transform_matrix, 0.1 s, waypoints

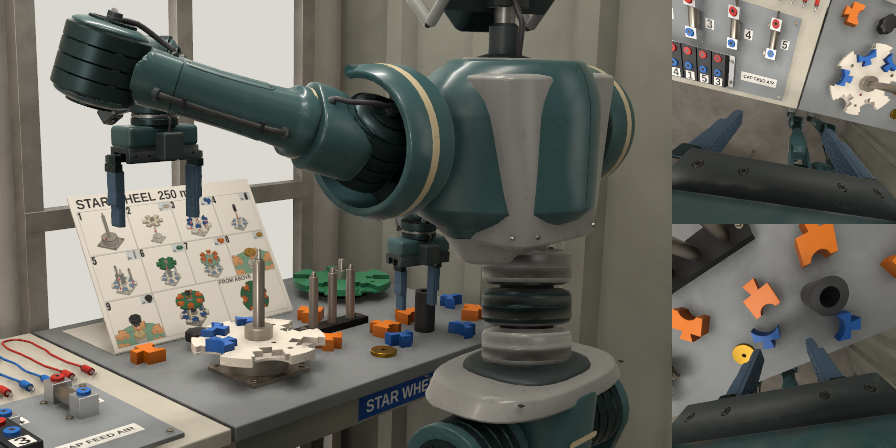R 388 -269 81, 1 0 -100, -24 -97 0, 59. L 378 300 311, 0 0 -100, 1 -100 0, 110. Base. Camera -675 995 527, 70 -69 -18, -70 -71 1
right matrix: 0.971 -0.238 0.005 0.388 -0.238 -0.971 0.001 -0.269 0.005 -0.002 -1.000 0.081; gripper: 0.059
left matrix: 1.000 0.009 -0.004 0.378 0.009 -1.000 0.004 0.300 -0.004 -0.004 -1.000 0.311; gripper: 0.110
base: 0.000 0.000 0.000

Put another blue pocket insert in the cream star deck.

right matrix: 0.963 -0.268 0.004 0.403 -0.268 -0.963 0.002 -0.245 0.004 -0.003 -1.000 0.069
left matrix: 1.000 0.000 0.000 0.379 0.000 -1.000 0.000 0.300 0.000 0.000 -1.000 0.311
